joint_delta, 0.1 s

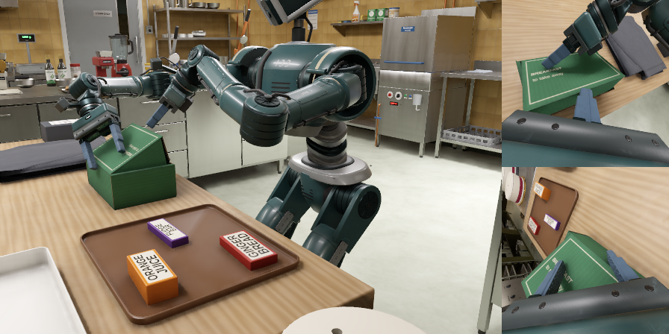R joints 83 23 -78 62 -64 72 -11, 578 -21 107, -5 67 -74, 70 -51 -51, 77. L joints 80 22 -68 118 -124 84 65, 452 -42 175, 54 -42 -73, -47 -87 15, 0. Torso joints 313. Base. Camera 761 1019 372, -47 -84 -28, -87 49 -1

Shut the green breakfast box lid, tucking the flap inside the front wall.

R507507504497504513497500 L534471467403528510398500 T501 B500500500
